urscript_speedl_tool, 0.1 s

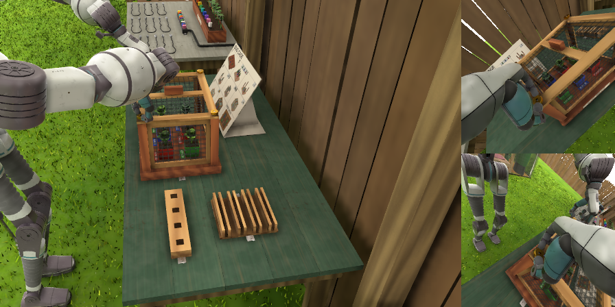R -275 687 1166, -1 100 0, -60 0 80, 10, tips 24 36 133, 26 78 135, 9 55 78. L -346 686 1511, 0 100 1, -100 0 5, 9, tips 25 -36 133, 26 -77 135, 9 -55 79. Base. Camera 939, 2 58 82, 100 -3 0

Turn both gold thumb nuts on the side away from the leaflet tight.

speedl(in_tool([0.001, -0.008, 0.002, 0.00, -0.02, 1.66]), a=5) # right
rq_move(255) # right
set_thumb([0.000, 0.000, 0.000]) # right
set_index([0.000, 0.000, 0.000]) # right
set_middle([0.000, 0.000, 0.000]) # right
speedl(in_tool([0.001, -0.006, 0.000, -0.02, 0.01, 1.28]), a=5) # left
rq_move(255) # left
set_thumb([0.000, 0.000, 0.000]) # left
set_index([0.000, 0.000, 0.000]) # left
set_middle([0.000, 0.000, 0.000]) # left
set_base([0.000, 0.000, 0.00])
